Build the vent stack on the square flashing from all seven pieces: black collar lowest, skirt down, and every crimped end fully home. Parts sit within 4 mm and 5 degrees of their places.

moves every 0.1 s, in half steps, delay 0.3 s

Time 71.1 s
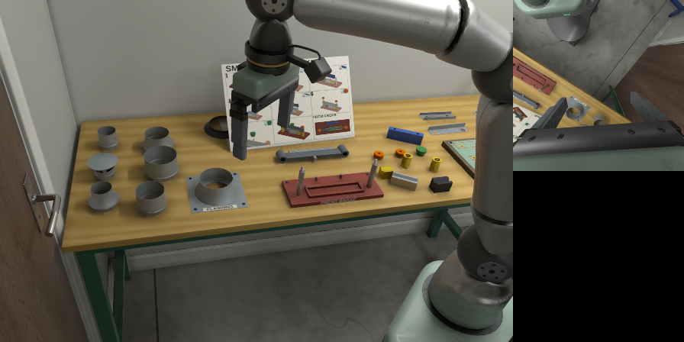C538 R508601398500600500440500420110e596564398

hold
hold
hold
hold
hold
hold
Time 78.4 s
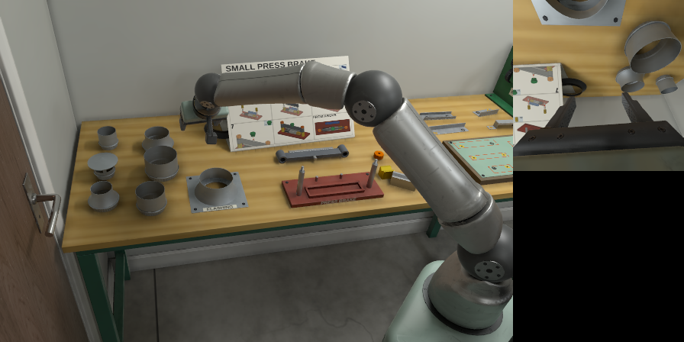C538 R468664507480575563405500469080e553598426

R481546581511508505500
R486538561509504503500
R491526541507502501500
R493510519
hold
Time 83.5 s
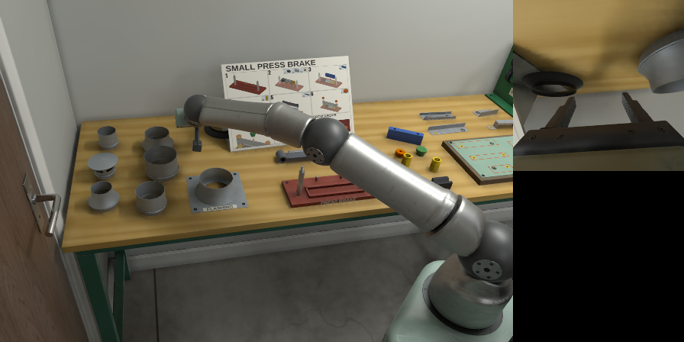C538 R461680535483564575402500478080e543627438

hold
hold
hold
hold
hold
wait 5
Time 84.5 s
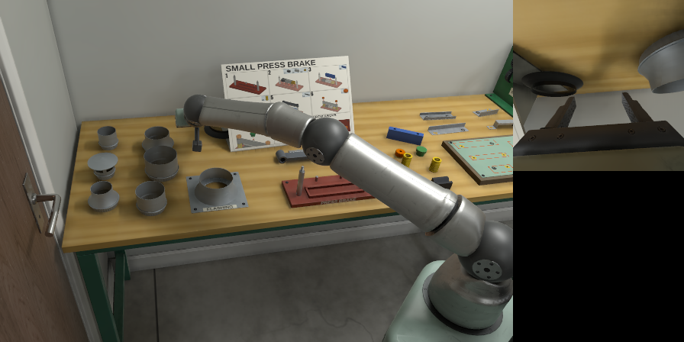C538 R461680535483564575402500478080e543627438

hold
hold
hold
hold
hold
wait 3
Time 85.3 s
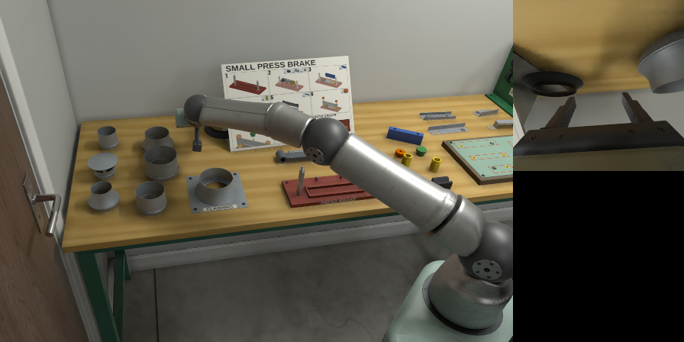C538 R461680535483564575402500478080e543627438

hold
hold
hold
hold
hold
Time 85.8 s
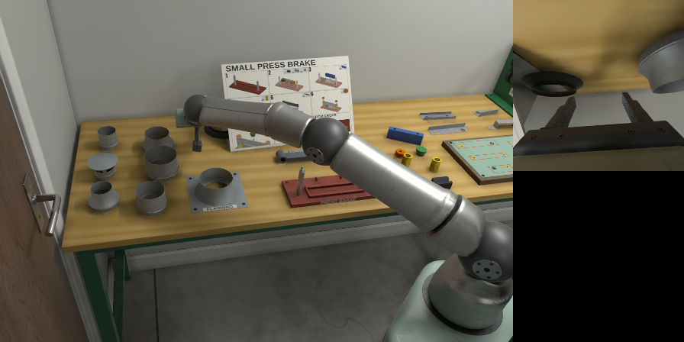C538 R461680535483564575402500478080e543627438

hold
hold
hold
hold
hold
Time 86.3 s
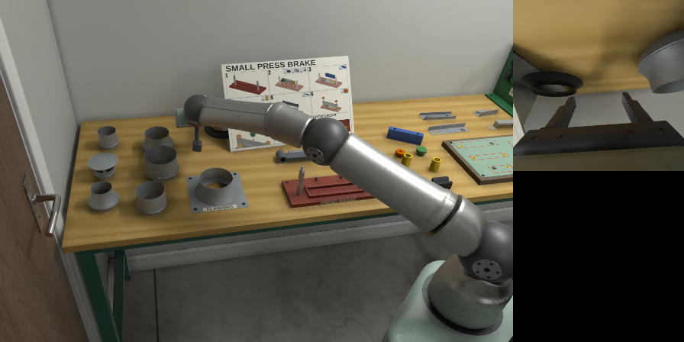C538 R461680535483564575402500478080e543627438

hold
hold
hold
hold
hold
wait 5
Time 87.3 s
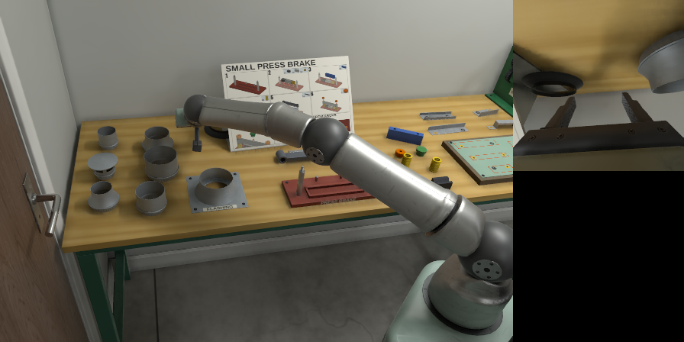C538 R461680535483564575402500478080e543627438

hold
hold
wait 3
R503504511500502500500
R508508524
R511516538500502500500
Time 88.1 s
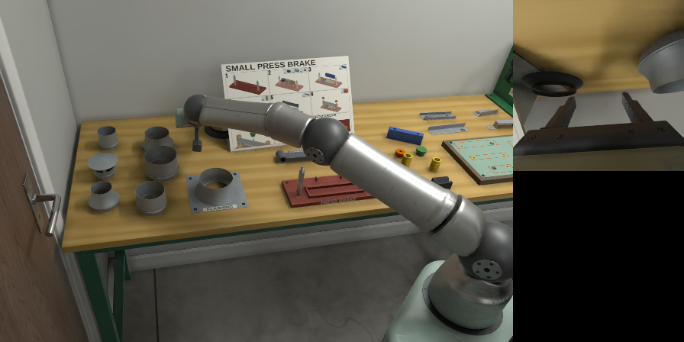C538 R461680535483564575402500478080e543627438

R512520542
R509530537500502500500
R506532525501502501500
R503530514
R502520507
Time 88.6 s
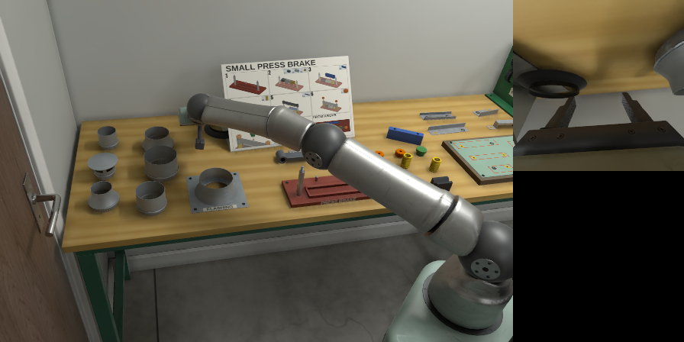C538 R464684543485564575402500480080e544637445

R499510501
R500504500
hold
hold
hold
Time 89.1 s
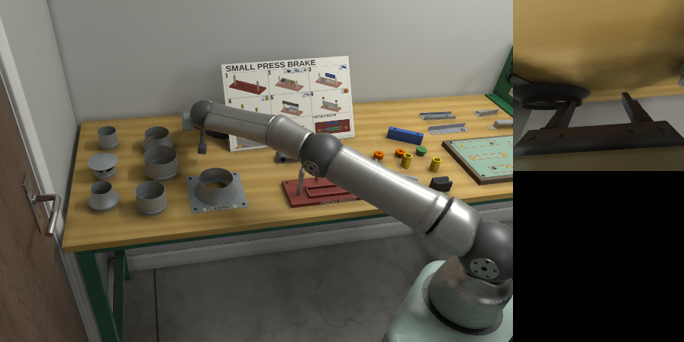C538 R464690546485564576402500481080e544641446

hold
hold
hold
hold
hold
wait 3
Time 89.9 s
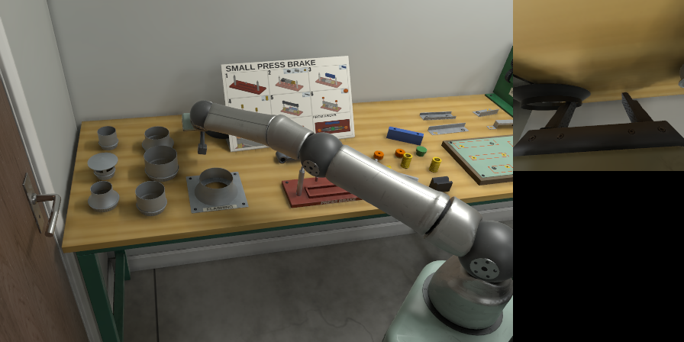C538 R464690546485564576402500481080e544641446

hold
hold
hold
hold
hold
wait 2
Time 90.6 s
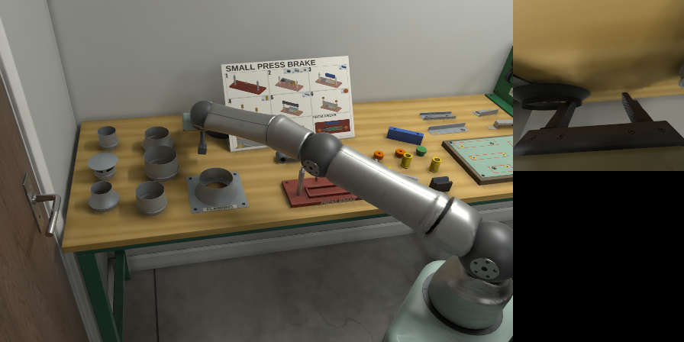C538 R464690546485564576402500481080e544641446

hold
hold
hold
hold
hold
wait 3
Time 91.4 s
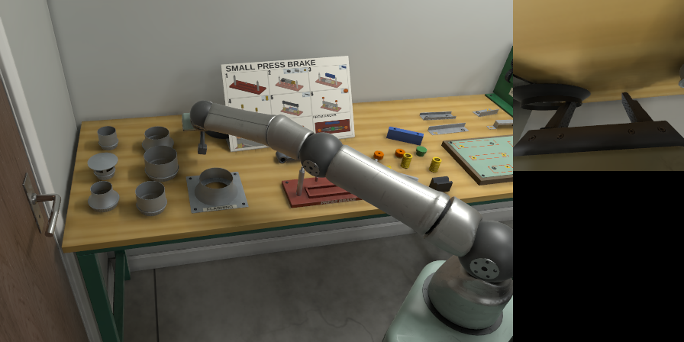C538 R464690546485564576402500481080e544641446

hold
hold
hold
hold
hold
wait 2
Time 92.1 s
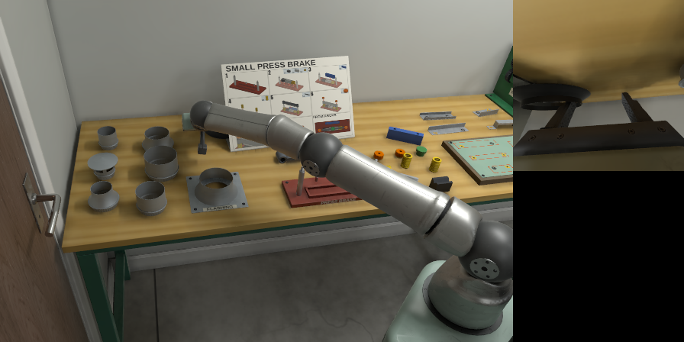C538 R464690546485564576402500481080e544641446

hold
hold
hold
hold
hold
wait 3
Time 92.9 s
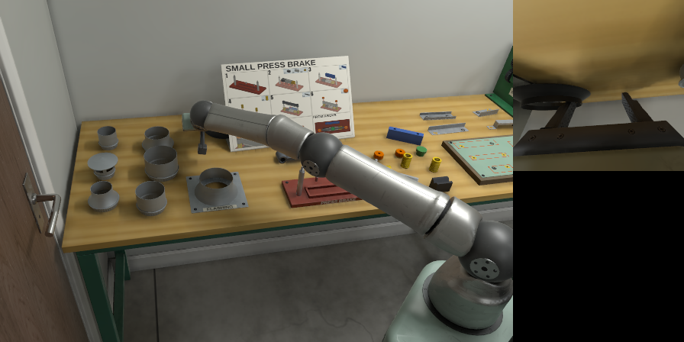C538 R464690546485564576402500481080e544641446

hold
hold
R496500490496496499460
R492500479491490497460
R489498471490486496463
R489500468489486497500
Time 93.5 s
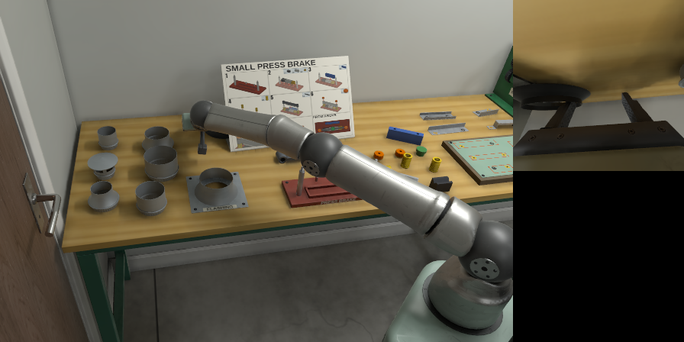C538 R464690545484565575402500480065e544641446

R489502468486486498500
R491502469486486495500
R492502470486486495500
R494500472486486495500
R496502472486486495500
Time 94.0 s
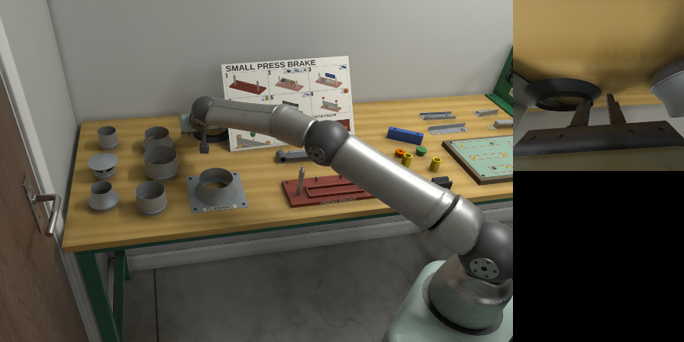C538 R461690537477573564406500467028e546632446

R496502469487484493500
R498502470487484493500
R499502469487486493500
R501502467487486493500
R501502467487484493500
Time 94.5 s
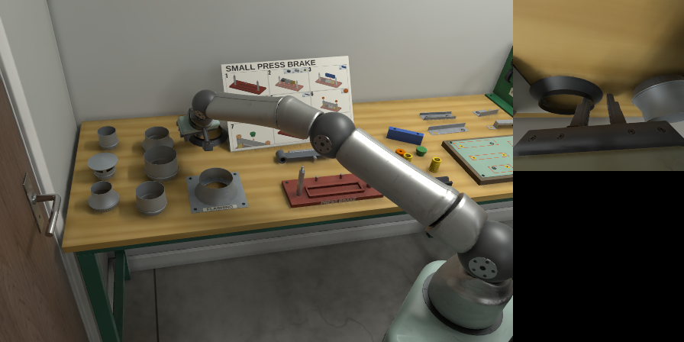C538 R460690528473582551412500453028e549628447

R501500467489484495500
R502500463490484493500
R503500459491482492500
R505500457490482493500e514478505
R507502455490484493500e516476504
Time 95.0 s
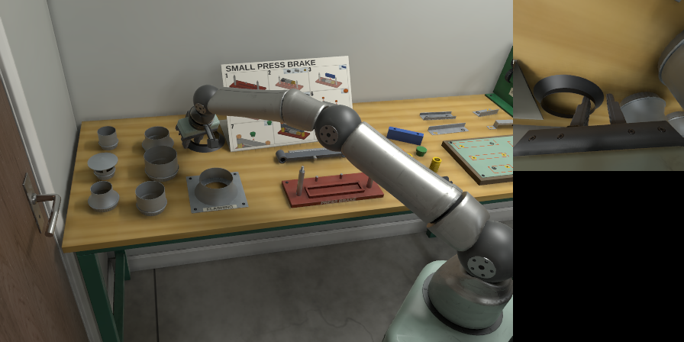C538 R460691520472588538419500442028e551625448

R507502455493484493500e513474498
R503500456494484494500
R505498466496486496500
R504484484
R504468507499500499500
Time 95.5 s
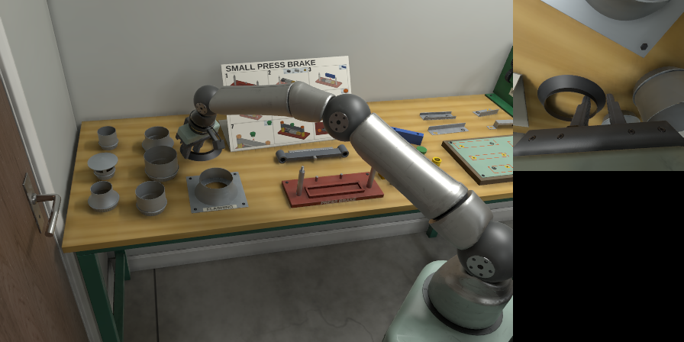C538 R462691507473593526430500428028e555617448

R509462534499508499500
R515468553499514499500
R515478553499516499500
R514488541499514499500
R508494521
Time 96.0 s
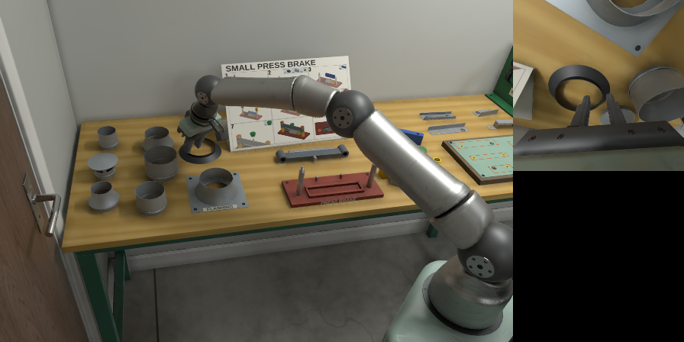C538 R464683511475594525429500430028e555617449

R503498508
hold
hold
hold
hold
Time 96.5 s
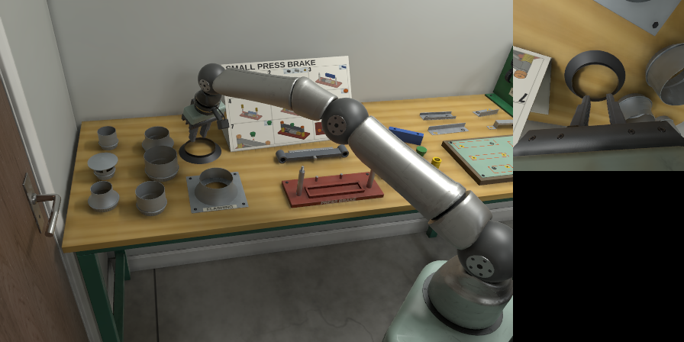C538 R466681517477594526425500434028e554622451

hold
hold
hold
hold
hold
hold
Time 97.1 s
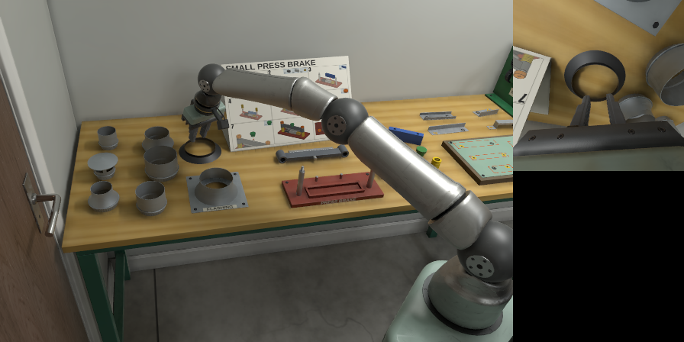C538 R466681517477594526425500434028e554622451

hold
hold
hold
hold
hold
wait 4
